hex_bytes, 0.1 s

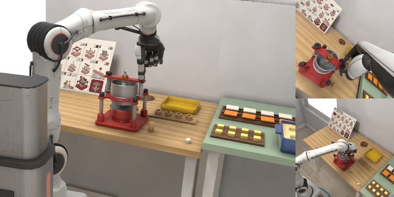R 7 377 1515, 0 100 0, 16 0 99, 16, tips 20 39 177, 23 91 178, 10 63 99, -14 59 88, -31 58 79. Base. Camera 596, 2 30 95, 100 -8 0

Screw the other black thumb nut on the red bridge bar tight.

800800800800800800EED7B982E8008457D0801800800800800800800800800800800800800
